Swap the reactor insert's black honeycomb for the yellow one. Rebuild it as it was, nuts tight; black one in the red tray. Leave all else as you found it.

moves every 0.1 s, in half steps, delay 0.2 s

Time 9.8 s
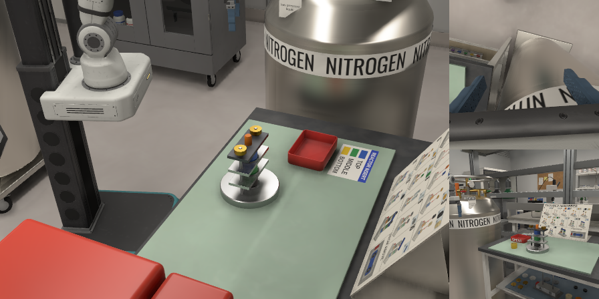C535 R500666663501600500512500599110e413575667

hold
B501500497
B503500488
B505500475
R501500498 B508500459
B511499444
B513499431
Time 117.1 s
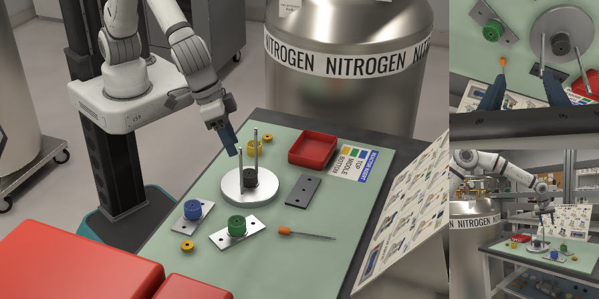C535 R498679513538591481509516598052e437589600

R501536565504524476500
R502550546507524475500
R504564524509522475500
R502572507508520477500
R501560498505518483500
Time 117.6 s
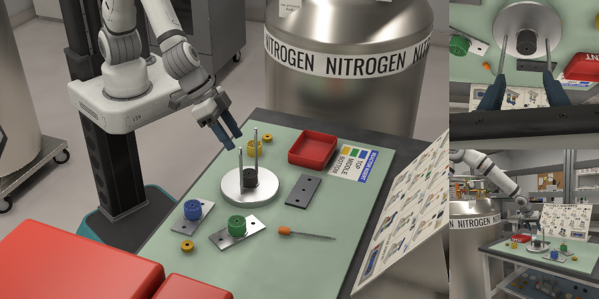C535 R498690528553581475534507594052e434585607

R501542498503514488500
R500520500
R500506500
R500500500501500498500
hold
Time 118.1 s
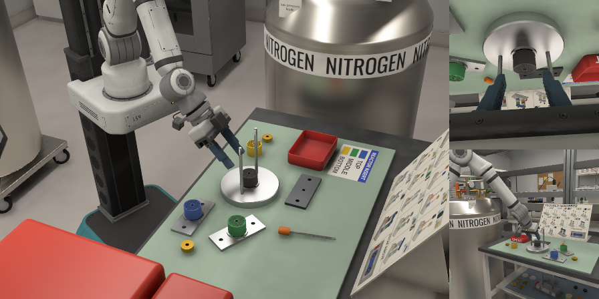C535 R498700528557577472543501590052e436588602

hold
R514514495
R525528490
R535542485
R536544483
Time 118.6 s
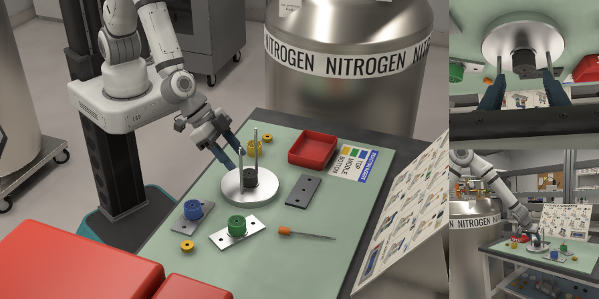C535 R501703527558577472543500590052e438590599

R528538487
R519526493
R509510496
R502502499
hold
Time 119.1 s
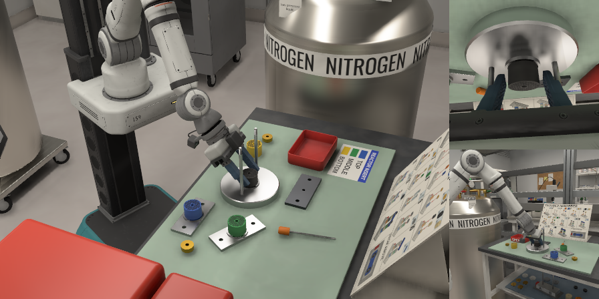C535 R508712524558577472543500590052e444597593

R498500499500500500484
hold
hold
hold
hold
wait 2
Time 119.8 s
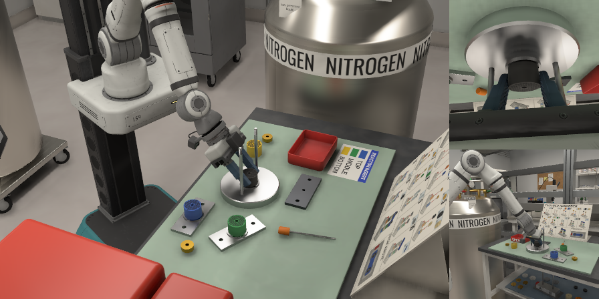C535 R508712524558577472543500590041e444597593

hold
R500482500
R500462500
R499438502
R500422500
R500414500
R500416500
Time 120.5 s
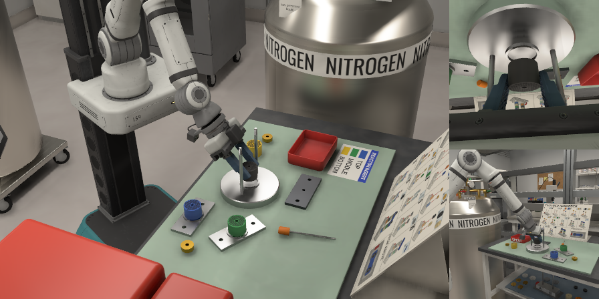C535 R508704524558577472543500590041e442593596

R500430500
R500450500
R501474498
R500490500
hold
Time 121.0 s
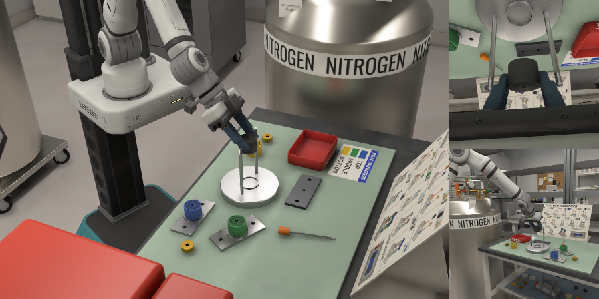C535 R508684524558577472543500590041e436586606

R500500500
R500498500
R502478501500498500500
R505454505500494500500
R521440520500490500500
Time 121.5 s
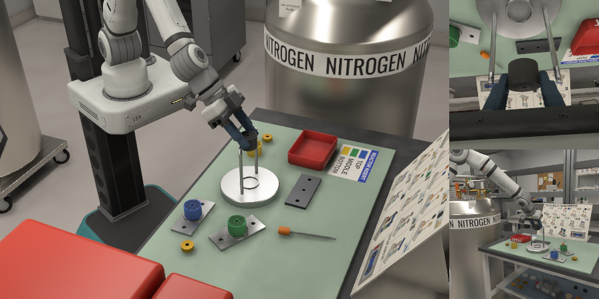C535 R508682524558577472543500590041e436585607

R542442534500488500500
R561480550500486500500
R572522557500488500500
R575548560502490501500
R573552559500490500500
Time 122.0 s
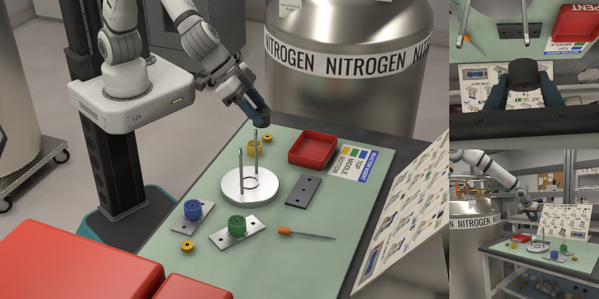C535 R520674534560577479533500594041e438584612

R569556558500490500500
R566560555500490500500
R564564553501490498500
R562568552501492498500
R561570552500492500500
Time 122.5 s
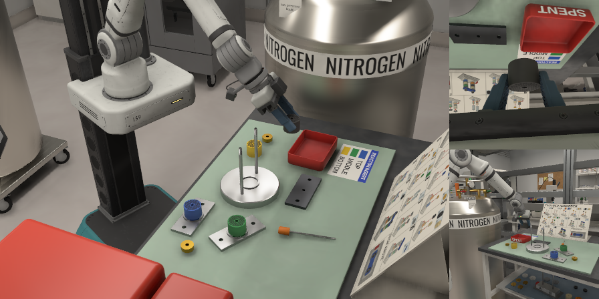C535 R539690549562577484524500597041e451589610

R556572546500490500500
R537576531
R519576515
R506560508
R501538502
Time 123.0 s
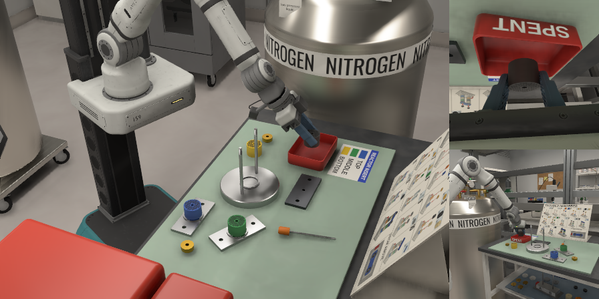C535 R552711559563577488519500598041e465600607

R498518499
hold
R498502499500498500500
hold
hold
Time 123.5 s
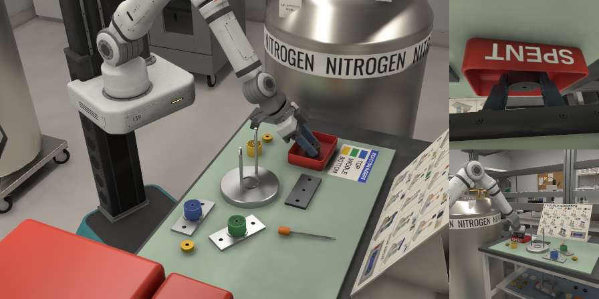C535 R552716559563577488518500598041e467602605

R500502500500500500511
hold
hold
hold
R496496501
R485482502
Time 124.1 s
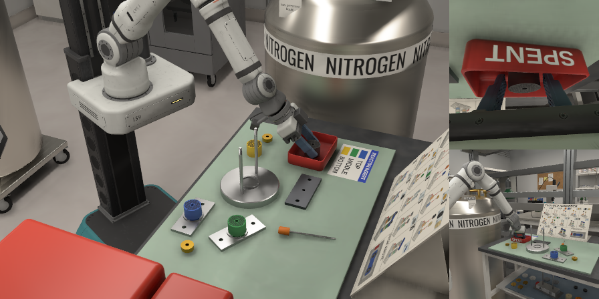C535 R552716559563577489518500598052e467602605

R468464504500502500500
R448446509500506500500
R432438513499510502508
R417442515499514502500
R409456515500518500500
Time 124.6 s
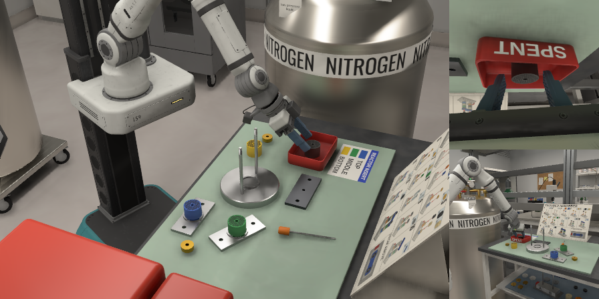C535 R543708560563577487521500598052e457593610

R403482515500518500500
R400504516500516500500
R400518516500516500500
R407522514500514500500
R428520512499512502500
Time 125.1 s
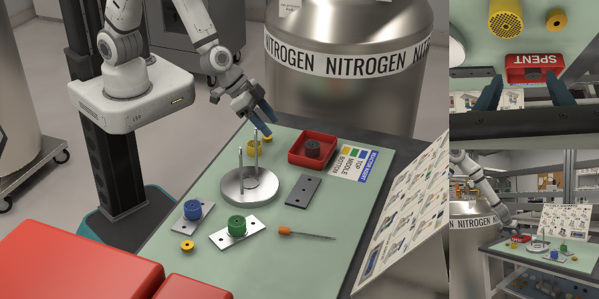C535 R521701564561576478534500594060e444583618

R452514508499508502500
R476508506500504500500
R491502502
hold
hold
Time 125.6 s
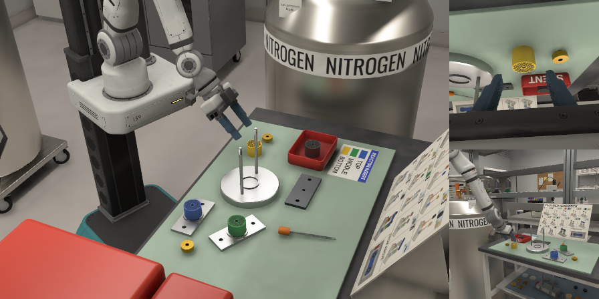C535 R504705567558576472543500590060e438581619

R510516494
R522532489
R531544486
R533544486
R526536488
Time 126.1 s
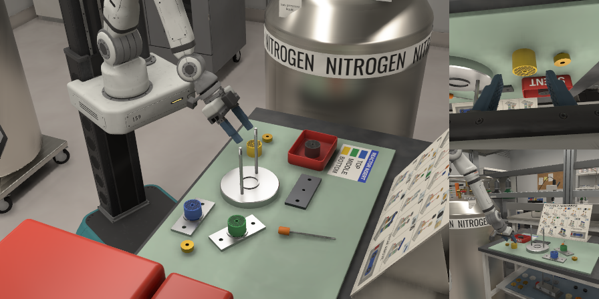C535 R507710566558576472543500590060e444585614

R519526493
R509512496
hold
hold
R500498500500500500475
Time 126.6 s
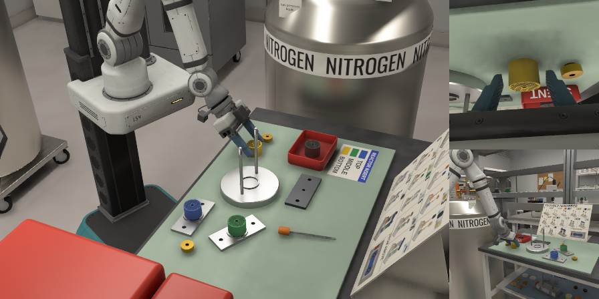C535 R512717563558576472543500590060e450589610

hold
hold
R498500499
hold
hold
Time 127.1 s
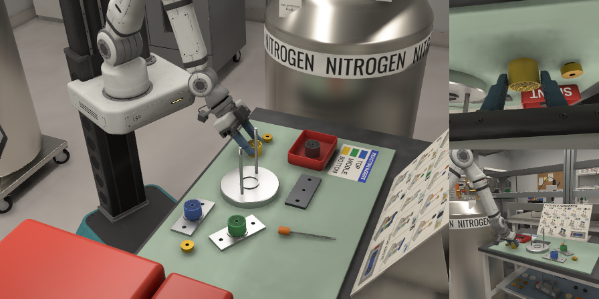C535 R512717563558576472543500590041e450589610

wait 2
R501476498
R500450494
R498428483
R497418472
R499414466
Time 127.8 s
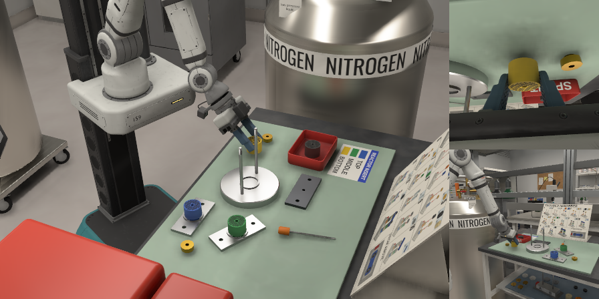C535 R512710562558576472543500590041e444585614

R497414464
R496414460
R495412449
R493416436
R490428423
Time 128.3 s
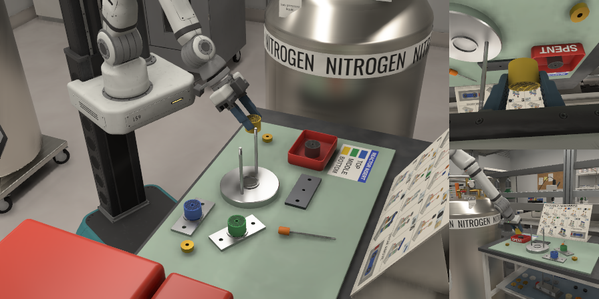C535 R511686552558576472543500590041e433579622

R491442411
R491454402
R491480412
R494534445
R497572472
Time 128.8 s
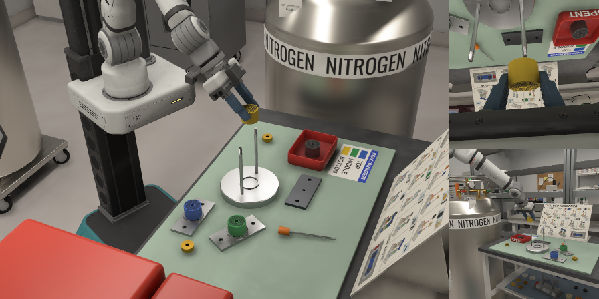C535 R508670529558577472543500590041e432581614

R500572492
R498548499
hold
R499504502
hold
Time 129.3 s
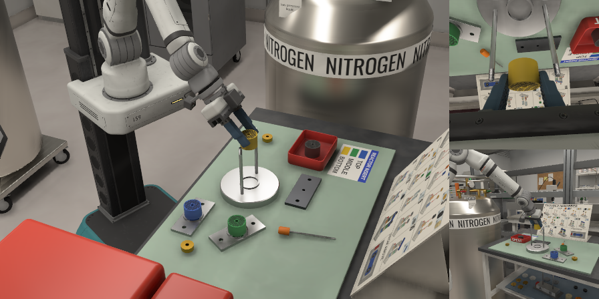C535 R508684524558576472543500590041e436586606

hold
R500522500
R500544500
R500564500
R498574501
